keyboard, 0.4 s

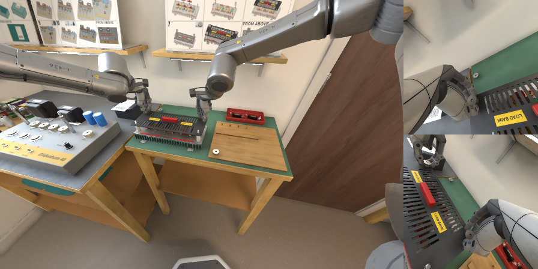R 7 326 494, -1 100 -1, -30 0 95, 18, tips 16 34 134, 26 67 135, 6 69 135, -11 44 67. L -261 326 557, -1 100 -1, 2 -1 -100, 18, tips 16 -34 134, 26 -68 136, 6 -68 135, -11 -44 66. Base. Head -5 41. Camera 421, 0 65 76, 100 0 0

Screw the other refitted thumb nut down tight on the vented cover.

R> a1 w1 e42 x15 thumb 0 4 -2 index 0 -2 -1 middle 0 -2 -1 ring 0 1 -4 L> a2 e33 x15 thumb 0 -5 -2 index -1 3 -2 middle 0 3 -2 ring 0 -1 -4
